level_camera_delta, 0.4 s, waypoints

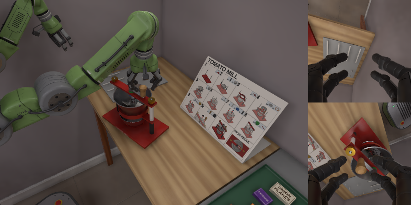R -39 492 677, -3 98 21, -99 0 -13, 46, tips 19 -31 146, 18 31 147, -18 31 146, -18 -31 147. L -444 492 1014, 21 95 22, -72 0 69, 44, tips 18 30 147, 18 -30 146, -18 -30 146, -18 30 146. Base. Camera 794, 0 65 76, 100 0 0

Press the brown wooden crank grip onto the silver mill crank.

R520494437506552499501t500500500i500500500m500500500r500500500 L500500500500500500501t500501499i500500500m500500500r500500500 B500500500
